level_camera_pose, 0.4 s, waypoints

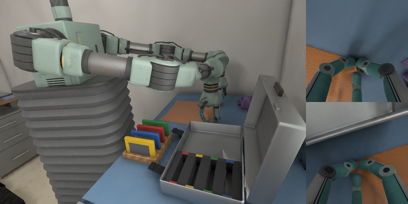R 218 389 697, 1 100 0, -32 0 95, 12, tips 0 -8 147, 9 6 147, -20 12 147. L 328 389 922, 0 100 0, 94 0 33, 13, tips 0 8 147, 10 -6 147, -20 -12 147. Base. Camera 1204, -4 35 93, 99 11 0
R554597424501600500468500595012t500500500i500500500m500500500 L582597481500600500594500533013t500500500i500500500m500500500 B500500500

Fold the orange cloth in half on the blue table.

R554598424500600500467500594000t500508500i499499500m500500501 L582598481499600500595501532010t500492499i502499500m500501500 B501500500
